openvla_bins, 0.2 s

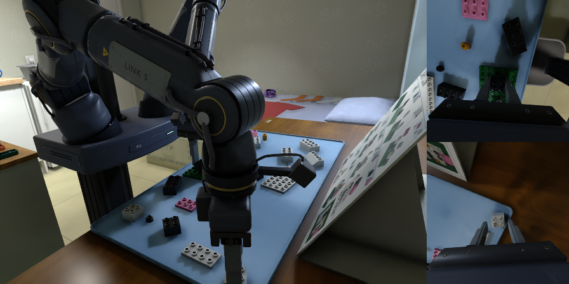R 31 170 393, 6 94 35, -10 35 -93, 45. L -31 54 738, 7 94 35, -84 -14 53, 30. Base. Camera 346, -7 -94 -34

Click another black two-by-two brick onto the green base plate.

128 128 128 128 128 128 105 128 128 129 128 128 128 0 128 128 128
